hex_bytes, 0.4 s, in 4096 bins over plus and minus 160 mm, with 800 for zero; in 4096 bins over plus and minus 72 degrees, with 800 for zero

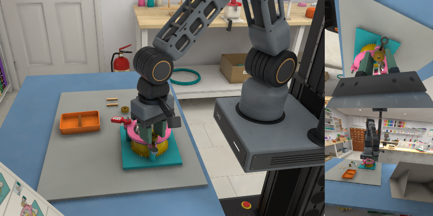R -13 463 640, 0 100 1, -77 1 -64, 33. Base. Camera 573, 1 52 86, 100 -3 0

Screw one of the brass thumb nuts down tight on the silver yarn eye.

8008048077FF8033AEFFD800800800
